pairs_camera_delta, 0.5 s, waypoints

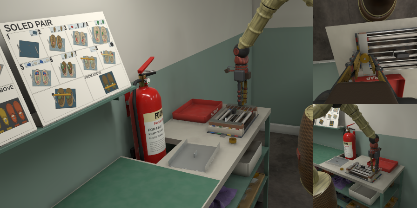R 468 -19 1667, 9 94 33, -57 32 -76, 32. Base. Camera 645, -9 -94 -32

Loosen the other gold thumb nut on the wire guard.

position x=+0 y=+0 z=+0 rotation rx=-4.7 ry=-50.6 rz=-17.3 grip=-9 | base forward=+0 left=+0 turn_left=+0.0
